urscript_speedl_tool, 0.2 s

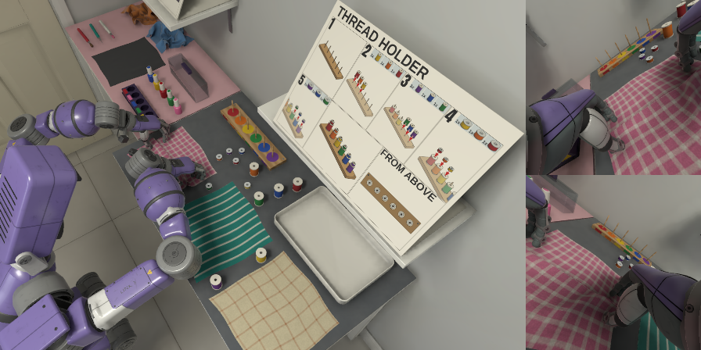R -252 1065 705, 1 100 1, 80 -1 60, 39, tips 16 29 125, 21 78 128, 4 88 126, -13 95 121. L -370 1064 861, 1 100 1, -80 1 -60, 42, tips 15 -25 127, 20 -76 127, 5 -88 125, -13 -94 121. Base. Camera 1081, 0 83 56, 100 0 0

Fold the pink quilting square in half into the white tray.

speedl(in_tool([0.000, 0.000, 0.000, 0.00, 0.00, 0.00]), a=5) # right
rq_move(253) # right
set_thumb([0.005, 0.057, -0.025]) # right
set_index([0.000, -0.092, -0.028]) # right
set_middle([0.000, -0.110, -0.015]) # right
set_ring([0.000, -0.045, 0.000]) # right
speedl(in_tool([0.000, 0.000, 0.000, 0.00, 0.00, 0.00]), a=5) # left
rq_move(49) # left
set_thumb([-0.005, 0.206, 0.000]) # left
set_index([0.005, -0.093, -0.002]) # left
set_middle([-0.005, -0.034, 0.004]) # left
set_ring([0.000, -0.005, 0.005]) # left
set_base([0.000, 0.000, 0.00])
